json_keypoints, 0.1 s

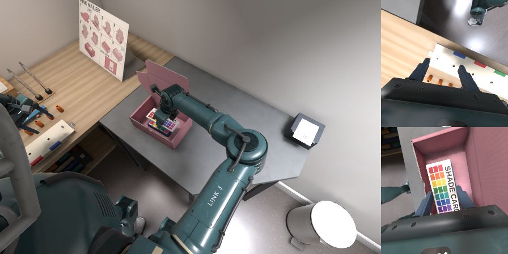R 496 30 936, 5 34 -94, 99 -15 -1, 55. L 264 456 961, 14 -9 -99, -99 6 -14, 70. Base. Camera 159 -250 1594, 46 21 -87, 41 -91 0
{"right": {"points": [490.1, -10.8, 1048.9, 458.4, 35.3, 936.3, 532.7, 24.0, 935.9]}, "left": {"points": [248.0, 467.1, 1079.7, 220.1, 458.7, 954.9, 308.8, 453.7, 967.7]}, "base": [0.0, 0.0, 0.000]}

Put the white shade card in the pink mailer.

{"right": {"points": [502.5, 12.7, 1026.6, 471.9, 58.4, 913.8, 544.4, 48.3, 913.9]}, "left": {"points": [247.9, 467.3, 1079.3, 220.0, 458.7, 954.6, 308.7, 453.7, 967.4]}, "base": [0.1, 0.0, 0.000]}
